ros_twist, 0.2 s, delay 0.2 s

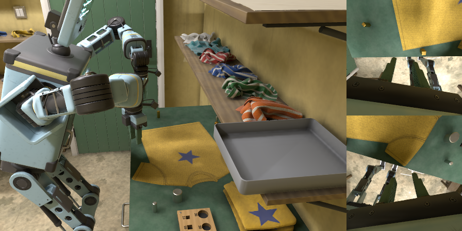R 363 -181 1001, 0 1 -100, 51 -86 -1, 38. L 393 194 1005, -1 0 -100, -23 -97 0, 38. Base. Camera 411 -1126 1600, 9 88 -47, 99 -11 0

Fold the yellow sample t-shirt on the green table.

right_twist: {linear: {x: -0.008, y: 0.019, z: -0.093}, angular: {x: 0.00, y: 0.01, z: -0.53}}
right_gripper: {position: 0.035}
left_twist: {linear: {x: -0.046, y: -0.032, z: -0.100}, angular: {x: 0.01, y: 0.00, z: 0.64}}
left_gripper: {position: 0.035}
cmd_vel: {linear: {x: 0.000, y: 0.000}, angular: {z: 0.00}}
